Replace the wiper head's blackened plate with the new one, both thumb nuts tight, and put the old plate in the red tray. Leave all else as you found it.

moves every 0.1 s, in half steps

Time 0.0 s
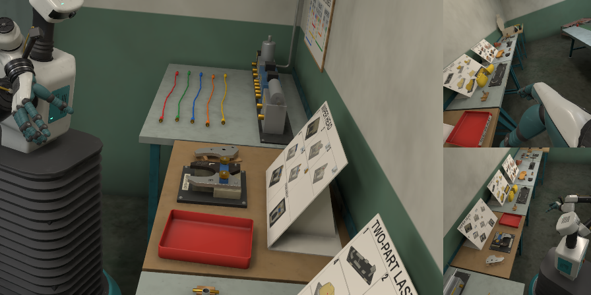C525 R417617525577563491478514403096t515488623i521606624m504606625r487607622l472604602e309579539

R503496503
R501494504
R501486504e499494493
R500474506e497478497
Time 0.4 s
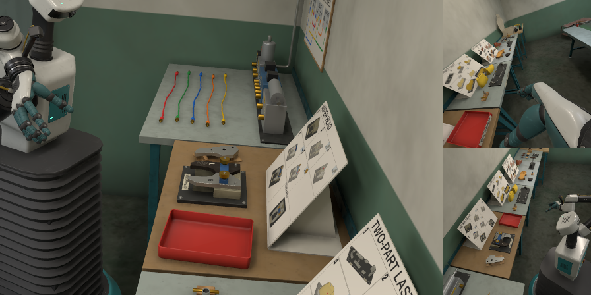C525 R417616525577563491478514403096t515488623i521606624m504606625r487607622l472604602e309578540

R500462506499500499500e497460497
R500454506e497450500
R500446503e497442506
R501444504e497442508
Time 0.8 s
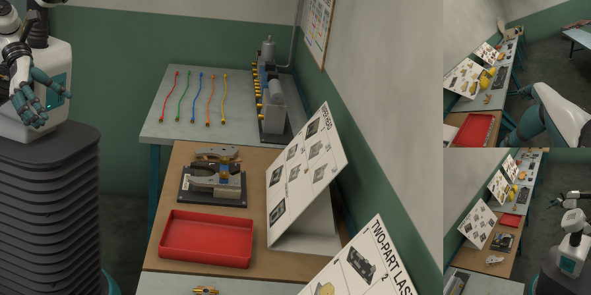C525 R416606525578562491478513403096t515488623i521606624m504606625r487607622l472604602e308567543

R503446503e497444506
R503450503e499446501
R503454503e499448499
R503458503e500450497
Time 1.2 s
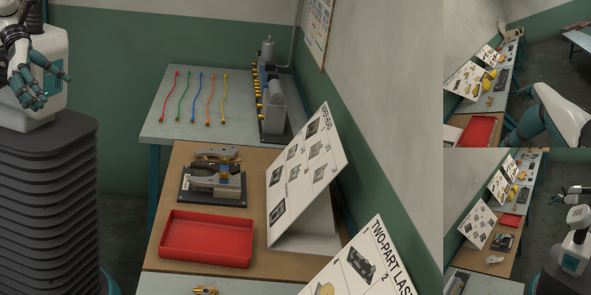C525 R416596525578562491478513403096t515488623i521606624m504606625r487607622l472604602e308554545

R503456503e501450499
R503454503e500450500
R503454503e501450499
R504454502e502450496
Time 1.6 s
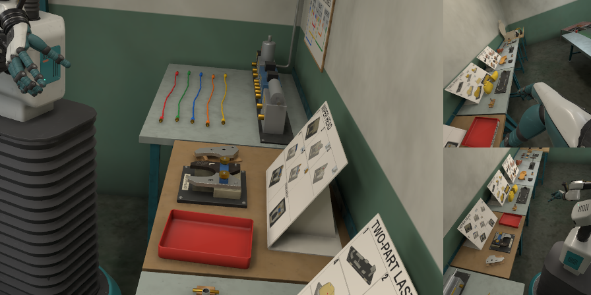C525 R416588525578562491478513403096t515488623i521606624m504606625r487607622l472604602e309542547

R504456502e502450496
R504456502e502450496
R506454503e502450496
R504450502e500450497
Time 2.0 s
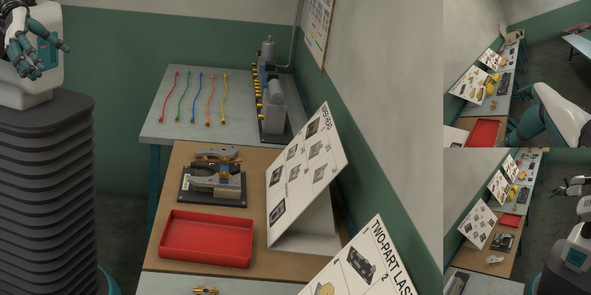C525 R417578525578562491478513403096t515488623i521606624m504606625r487607622l472604602e309531549

R504452502e502452496
R506454503e500454494
R506458503e502456493
R504458502e502458493
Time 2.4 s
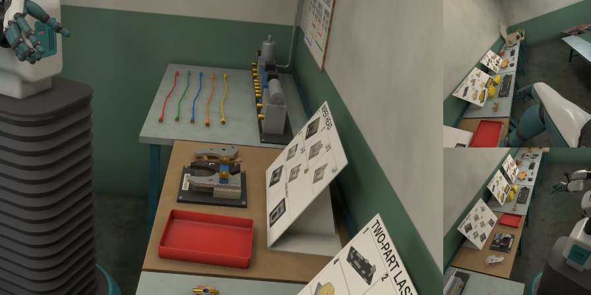C525 R417570525578562491478513403096t515488623i521606624m504606625r487607622l472604602e310520550

R504458502e500458492
R504456502501500501500e500458492
R504462504e502458490
R506470503e503460486
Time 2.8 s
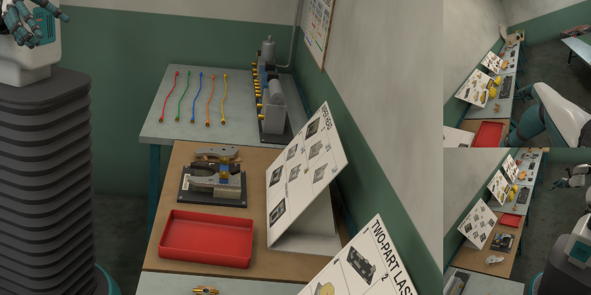C525 R417562525577563491478514403096t515488623i521606624m504606625r487607622l472604602e310510550

R506480503e502476487
Re499494487
hold
hold
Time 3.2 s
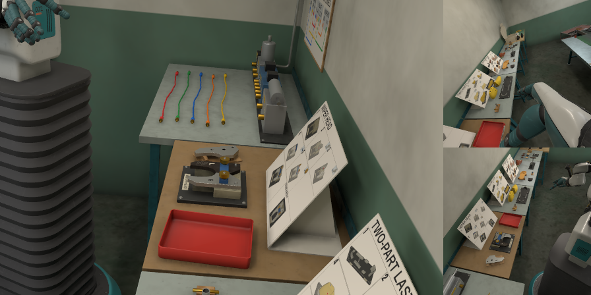C525 R417560525577563492478514403096t515488623i521606624m504606625r487607622l472604602e311505549

hold
hold
hold
hold
Ri501500500r500492501l500499501
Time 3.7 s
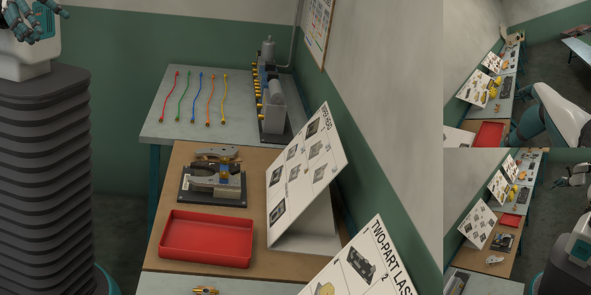C525 R417560525577563492478514403096t515488623i521606624m504606625r487607622l472604602e311505550

Ri502500500m501500500r500462496l502480507
Rm502500500r502437471l505448498
Ri502500500m502500500r502446450l507437471
Rr502473451l505458452
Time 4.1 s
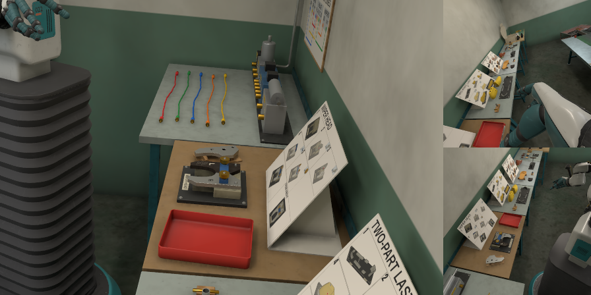C525 R417560525577563492478514403096t515488623i523605624m506606625r489545595l477552600e311505550

Rr501495472
Rl500500482
Rl500501496
R514508509509500498500t500503501i500497501m500498500r500500498l501501498
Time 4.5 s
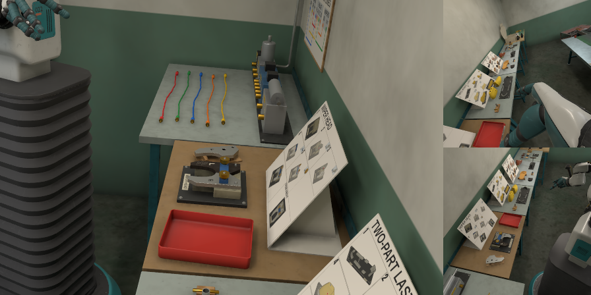C525 R417560525577563491478514403096t515488623i524605624m506606625r490540567l478538561e311505550

R530530521526498490500t500508502i500495501m500496500r500500497l501500497
R545554535546496482500t500501500i500499500m500498500r500500499l501500499
R555574542563498477500
R555580545573502476500l500500501
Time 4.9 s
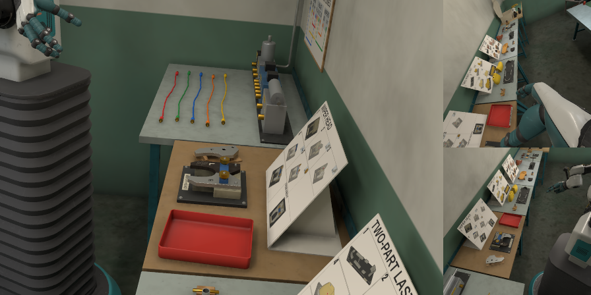C525 R424570532584554510483543411096t515491624i524603625m506604625r490540565l479539559e316510538

R549580548577504478500
R542574551579508480500
R534568553577512484500
R529562555576516488500
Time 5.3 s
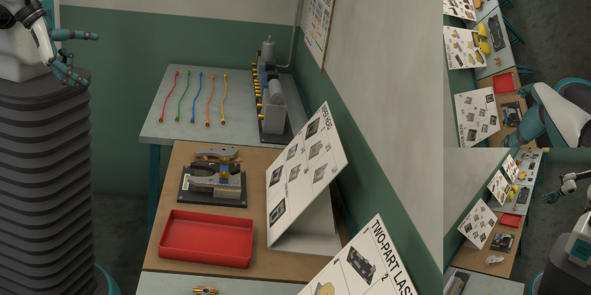C525 R433585542591529528488585449096t515489623i524604625m506604625r490540566l479539560e322530517

R524558554577518489500
R522554551578520494500
R518550546577520495500
R515546543577522498500e501626480
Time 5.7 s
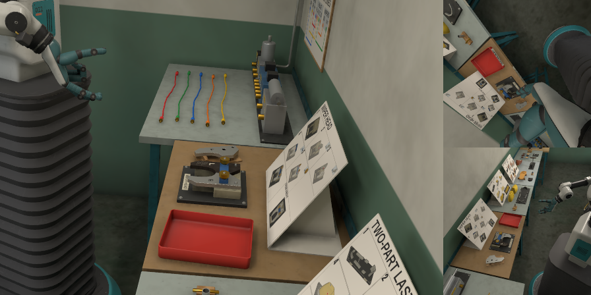C525 R437596551596509526490599503096t515489623i524604625m506604625r490540566l479539560e325554508

R512542543578524499500
R508540539575526502500
R507538537575528502500
R504536534575528505500
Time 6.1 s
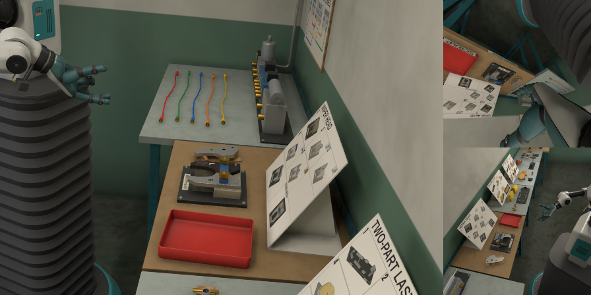C525 R438605557600499509496583555096t515489623i524604625m506604625r490540566l479539560e323579508

R503534533576528506500
R503526524572528502500
R506512513567530496500
R515478492553530481500
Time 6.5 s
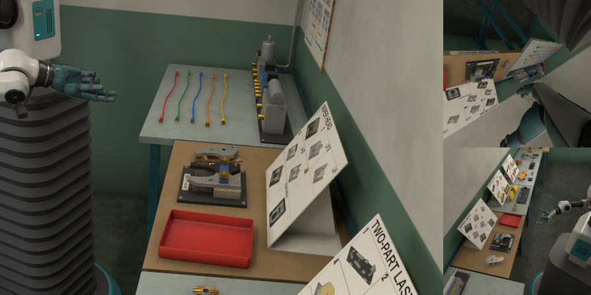C525 R438610561600500491508550586096t515489623i524604625m506604625r490540566l479539560e318601516

R526434469537532461500
R526404449524536449500e497498500
R516394440517538444500e499498499
R501398439518536446500
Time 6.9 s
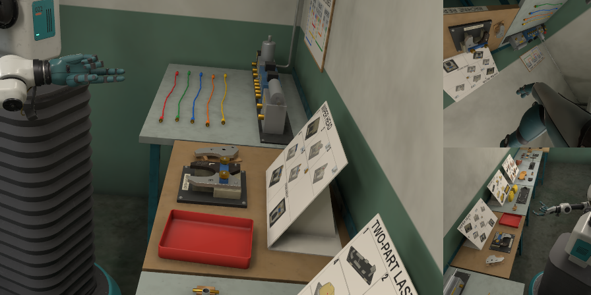C525 R441594550590476463541517589096t515489623i524604625m506604625r490540566l479539560e316603518

R490412436525536450500
R485442436537534461500
R483490437558528474500
R484528441572520483500
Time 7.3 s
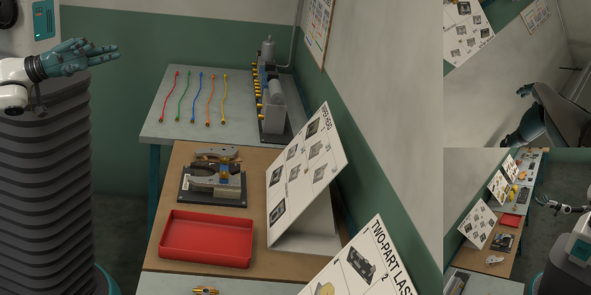C525 R437583535570468436561480577096t515489623i524604625m506604625r490540566l479539560e315613525

R484550444577516487500
R483560445577516487500
R477568448577518487500
R474574453577520487500
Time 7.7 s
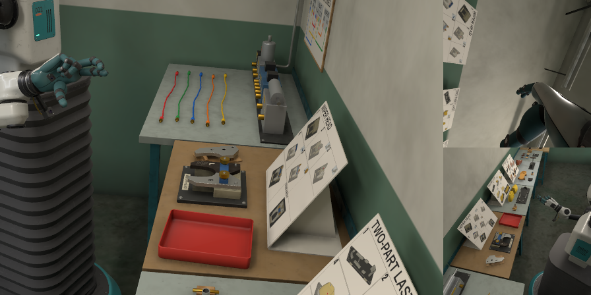C525 R432596522560503420564439546096t515489623i524604625m506604625r490540566l479539560e312627540

R472580460576520485500
R470588467576522482500
R467592476575524481500
R465598486575526481500
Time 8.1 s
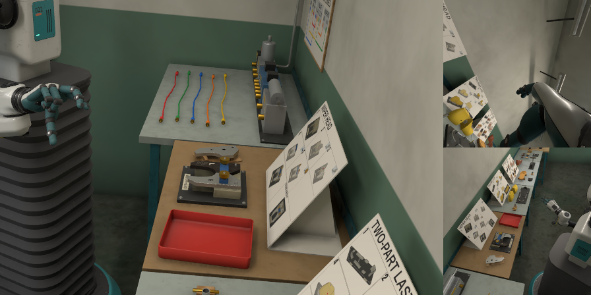C525 R425616515551540424558419497096t515489623i524604625m506604625r490540566l479539560e310637561

R464600493572526481500
R462606502573528479500
R460608512572530481500
R468590516559526484500
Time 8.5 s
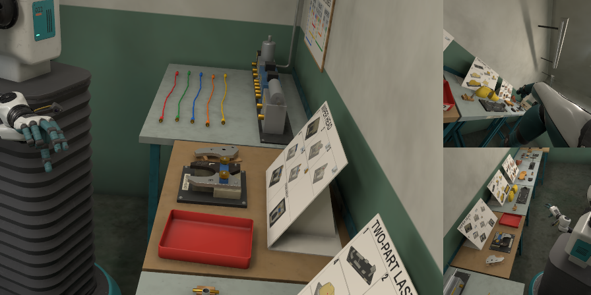C525 R416639515546568443541427446096t515489623i524604625m506604625r490540566l479539560e311642582

R484548512533514492500
hold
hold
hold
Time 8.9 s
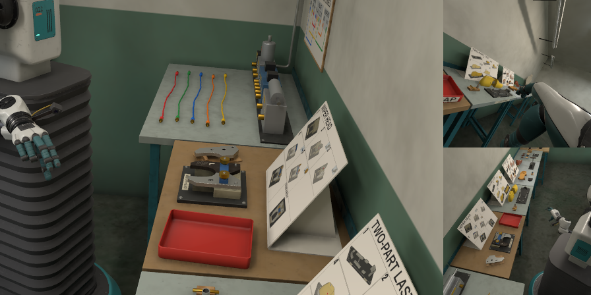C525 R414645517546574450534434433096t515489623i524604625m506604625r490540566l479539560e312642587

hold
hold
R506496503
R506494503
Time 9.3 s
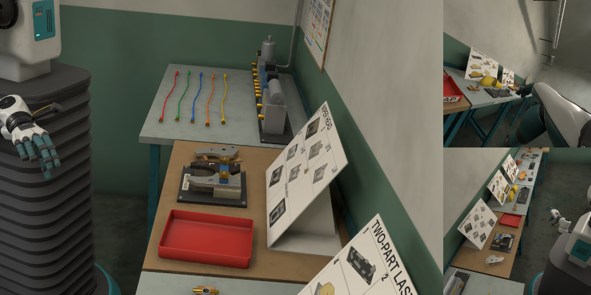C525 R414645517545574450534434433096t515489623i524604625m506604625r490540566l479539560e312642588

R506494503
hold
hold
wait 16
B500499505
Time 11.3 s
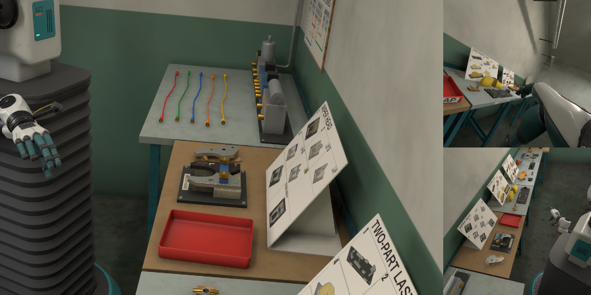C525 R414645517545574450535434433096t515489623i524604625m506604625r490540566l479539560e313643589

B501499515
B502498526
B504496537
B505495547
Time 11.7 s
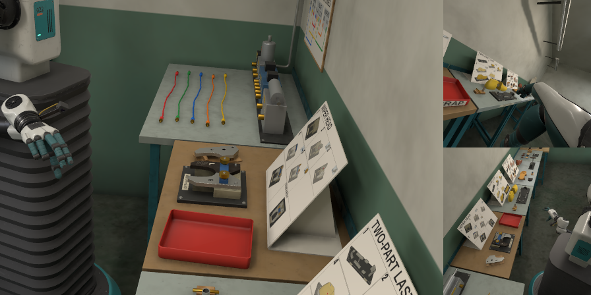C525 R422645520549574453539434436096t515489623i524604625m506604625r490540566l479539560e316643584

B505495556
B505494563
B506493571
B507493576
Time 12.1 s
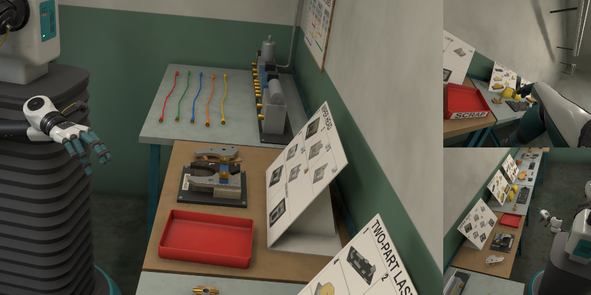C525 R442645528556574463550434444096t515489623i524604625m506604625r490540566l479539560e326643572

B507493579
B507492582
B508492583
B508492581
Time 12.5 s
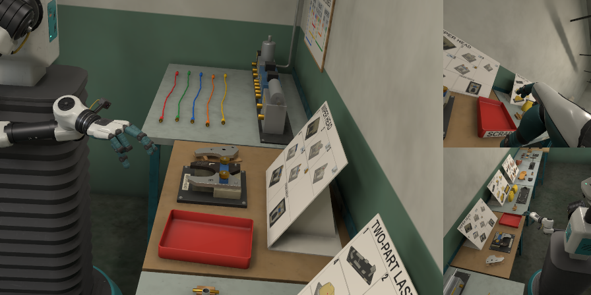C525 R465645544563574477562434457096t515489623i524604625m506604625r490540566l479539560e342643560

R503498503 B507493580
B506493575
B506493570
B506494563
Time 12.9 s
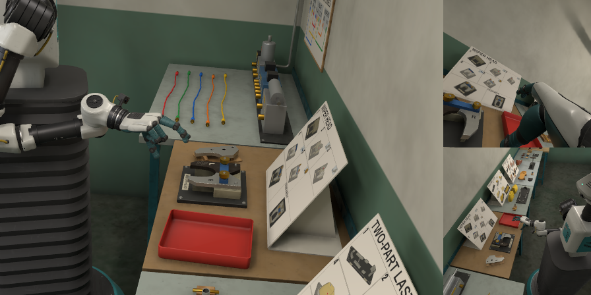C525 R481645562567574490569434470096t515489623i524604625m506604625r490540566l479539560e359643552

B505495556
B504496546
B503496536
B502497525
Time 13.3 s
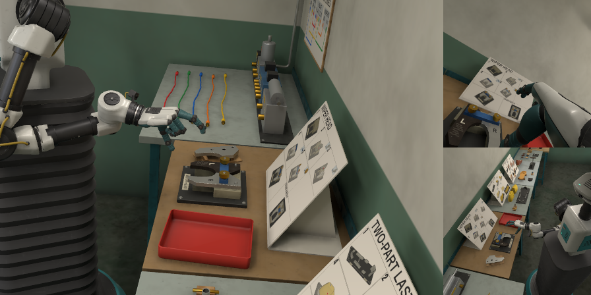C525 R491645578567574501573434482096t515489623i524604625m506604625r490540566l479539560e370643549

B501499515
hold
hold
hold
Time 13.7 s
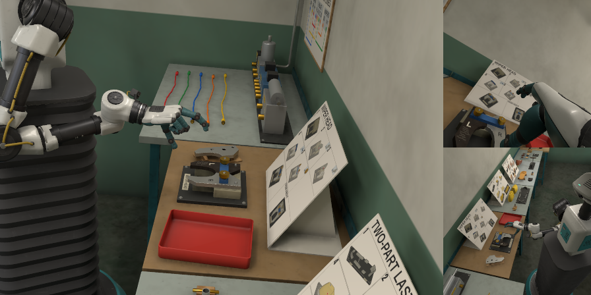C525 R492645581567574503573434484096t515489623i524604625m506604625r490540566l479539560e372643549

hold
hold
hold
hold
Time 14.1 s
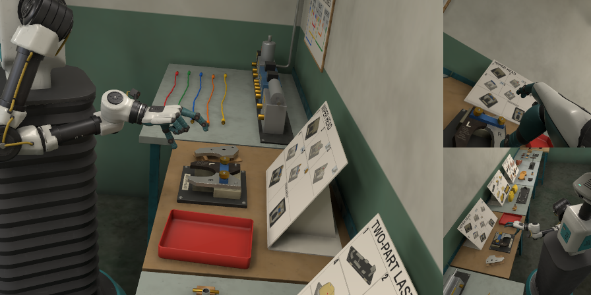C525 R492645581567574503573434484096t515489623i524604625m506604625r490540566l479539560e373643549

hold
hold
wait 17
R518506499t500509501i500494501m500494500
R536516495t500516501i500485501m500488500
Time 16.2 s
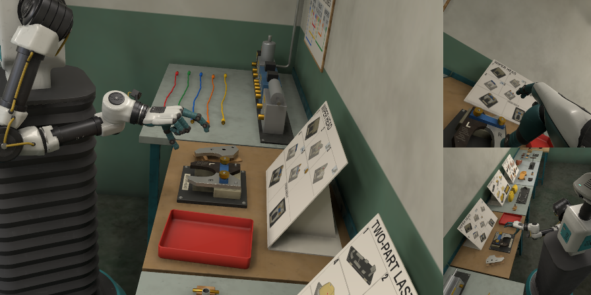C525 R494646581567574503573434484091t515494624i524600625m506601625r490540566l479539560e374643548

R556524490501502501500t500515501m500488500
R561526487505506506500t500513500i500489500m500488500
R551518491512518516500t500513500i500489500m500488500
R534510496519528524500t500507500i500489500m500488500
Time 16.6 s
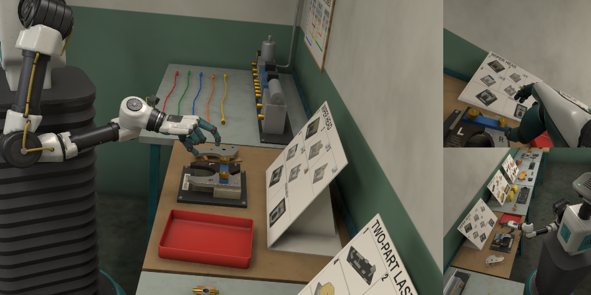C525 R505651578562578502576441474057t515512624i524583626m506584625r490540566l479539560e386645546

R523506501521534529500t500505500i500491500m500490500
R523506501523534531500t500503500m500495500
R526506498520536531500m500497500
R529506496517538531500t500499500m500499500
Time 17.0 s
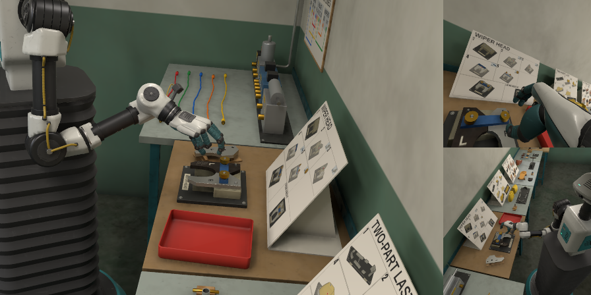C525 R509653577547588503577460450047t515515624i524577626m506577625r490540566l479539560e398651560

R527506497514538530500t500505499i499496499m500496499r500501500l500500499
R526506498514538530500t500502500i500499500m500499500l500501500
R524506497511540530500t500507499i500497499m500497499l500500499
R524506497509540530500t500499500i500502500m500502500l501500500
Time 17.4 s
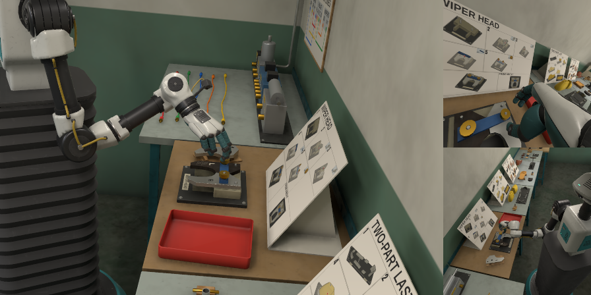C525 R514655576526597502564484425040t515520624i524574625m506574625r490540566l478539559e416650570

R524506497506542530500t500499500
R524506497506542530500
R524504497502540528500
R521504497500536524500
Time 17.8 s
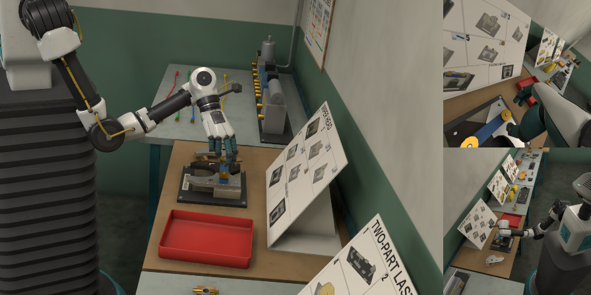C525 R519657575506600500542498409044t515518624i523576625m506577625r490541566l479539559e433645578

R513502499499524517500
R504498499500512508500
hold
R497496500
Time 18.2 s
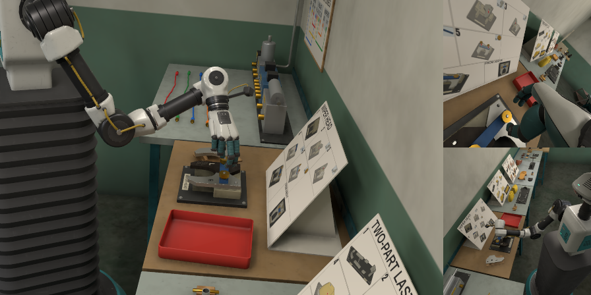C525 R520658575500600500534500406044t515518624i523576625m506577625r490541566l479539559e440642580

hold
hold
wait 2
R496498501
hold
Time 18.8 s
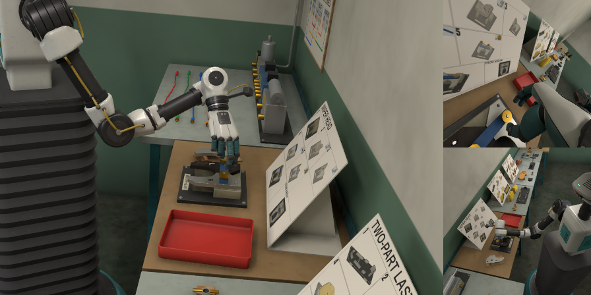C525 R520658575500600500534500406044t515518624i523576625m506577625r490541566l479539559e440642580

hold
R497496500
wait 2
R497506500
R497516500
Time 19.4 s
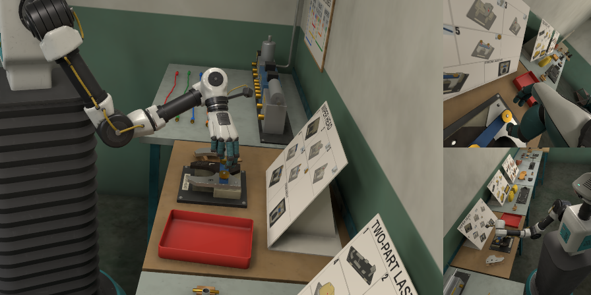C525 R519659574500600500534500406044t515518624i523576625m506577625r490541566l479539559e439642580

R497522500
R497524500t500503500i500496500m500496500
R497526500t500510499l500500499
R499528501t500503500l500500501
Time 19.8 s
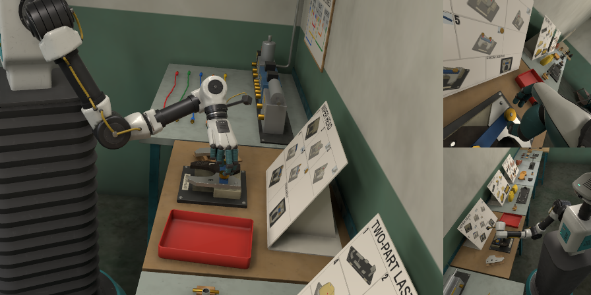C525 R519665574500600500534500406035t515523624i523573625m506573625r490541566l479539559e437643579

R497524503t501512498i500494499m500495499r500500499l500500499
R497518503t500497501i500500501m500500501r500500501l500500501
R499508501i500501501
R497502500t499494501r500500501
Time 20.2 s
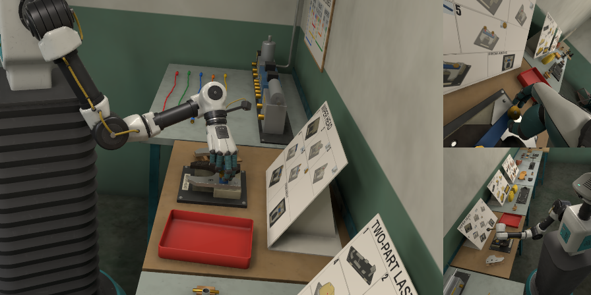C525 R519669574500600500534500406035t515522624i523572626m506572626r490540566l479539560e436644579

Ri500501500
Rt500499500
R499496501
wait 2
R500498503501524501500t500512500i500488500m500488500
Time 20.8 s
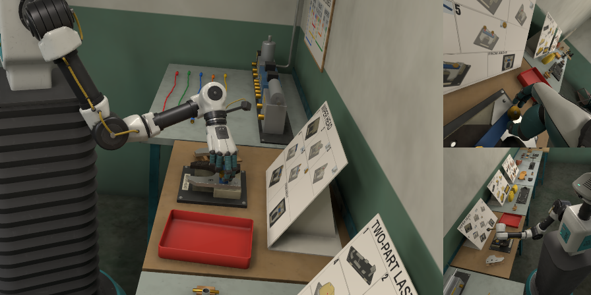C525 R519669574500600500533500406037t515521624i523573626m506573626r490540566l479539560e436644579

R500498503501546501500t500507499i500496499m500496499r500500499l500500499
R500496503500540500500t500504500i500495499m500496499r500499500
R499496501500518500500t501504499i500496499m500497499
Rt502515496i499490498m500491497r500500498l500500498
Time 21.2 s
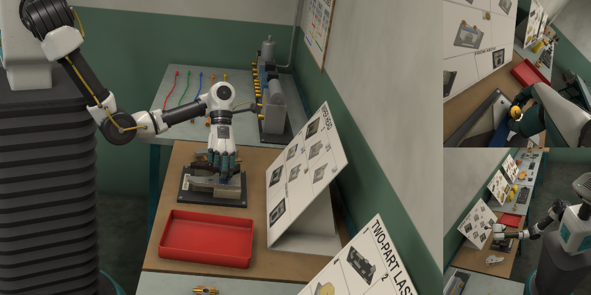C525 R520669575500600501511501401024t514527624i524565625m506566625r490540566l478539559e441641582

R497496500500492500500t503525491i498486496m500487495r500500497l501500497
R497496500500454500500t504529490i498486496m500487495r500500497
R497496500501414499500r500500497l501501497
R497496500500392497500t503527490i498486495r500500497
